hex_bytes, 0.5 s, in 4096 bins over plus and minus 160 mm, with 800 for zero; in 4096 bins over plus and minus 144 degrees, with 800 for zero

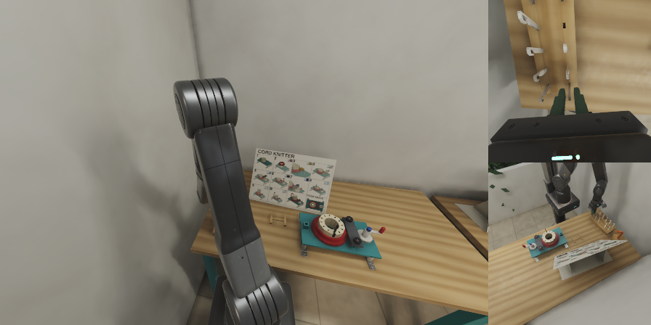R -75 661 462, 0 100 0, 100 0 -4, 16. Base. Camera 1562, 0 57 82, 100 0 0

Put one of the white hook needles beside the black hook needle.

7FD8058088067FF800FF9800800800
